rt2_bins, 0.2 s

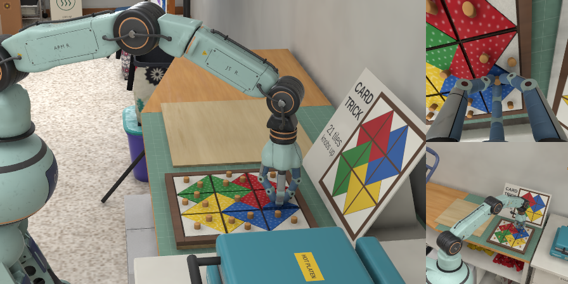R 615 -269 40, 0 0 -100, 75 -66 0, 7, tips 0 -12 146, 12 6 146, -8 5 145. Base. Camera 249 -1655 842, 14 90 -42, 99 -14 2

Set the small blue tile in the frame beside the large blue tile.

0 128 128 126 128 128 128 255 128 128 128 128 128 128 128 128 128 128 128 128
